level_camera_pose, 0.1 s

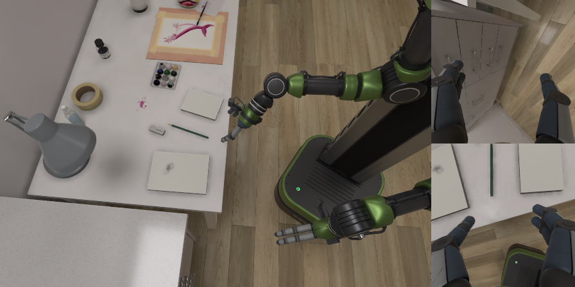R 44 899 462, -51 85 11, 29 6 95, 99, tips 0 -59 145, 12 57 147, -12 57 147. L 243 908 77, -62 77 -14, 77 64 8, 126, tips 0 75 145, 12 -74 147, -12 -74 147. Camera 982, -1 92 40, 100 1 0
R511725365449585511529506595099t500500500i500500500m500500500 L561727269438577486577564508126t500500500i500500500m500500500

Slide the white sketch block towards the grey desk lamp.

R509726351441580509519502598100t500499500 L556727270431571490572568489126
